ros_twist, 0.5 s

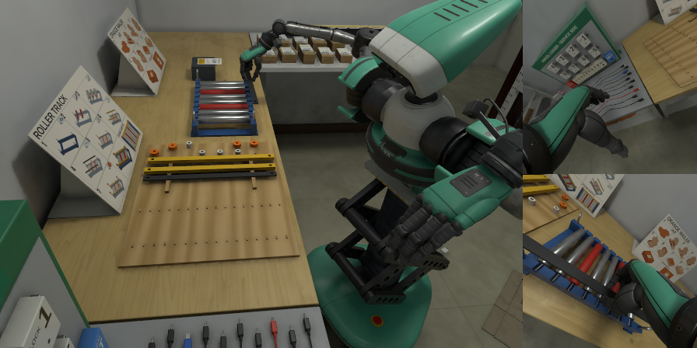R 269 -654 139, 1 -1 -100, 95 -31 1, 6, tips 15 32 124, 15 62 125, 7 45 62, -10 43 56, -22 42 51. L 419 344 302, 0 0 -100, -99 17 0, 96, tips 15 12 123, 21 -106 124, 4 -106 125, -13 -107 122, -28 -104 102. Base. Camera 827 560 710, -36 -70 -62, -90 43 4

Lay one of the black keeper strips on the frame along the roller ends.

right_twist: {linear: {x: -0.005, y: -0.008, z: -0.015}, angular: {x: 0.00, y: 0.01, z: -0.02}}
right_gripper: {position: 0.000}
right_thumb: {thumb_x: 0.000, thumb_y: 0.000, thumb_z: 0.000}
right_index: {index_x: 0.000, index_y: 0.000, index_z: 0.000}
right_middle: {middle_x: 0.000, middle_y: 0.000, middle_z: 0.000}
right_ring: {ring_x: 0.000, ring_y: 0.000, ring_z: 0.000}
right_little: {little_x: 0.000, little_y: 0.000, little_z: 0.000}
left_twist: {linear: {x: 0.000, y: 0.000, z: 0.000}, angular: {x: 0.00, y: 0.00, z: 0.00}}
left_gripper: {position: 0.096}
left_thumb: {thumb_x: 0.000, thumb_y: 0.000, thumb_z: 0.000}
left_index: {index_x: 0.000, index_y: 0.000, index_z: 0.000}
left_middle: {middle_x: 0.000, middle_y: 0.000, middle_z: 0.000}
left_ring: {ring_x: 0.000, ring_y: 0.000, ring_z: 0.000}
left_little: {little_x: 0.000, little_y: 0.000, little_z: 0.000}
cmd_vel: {linear: {x: 0.000, y: 0.000}, angular: {z: 0.000}}
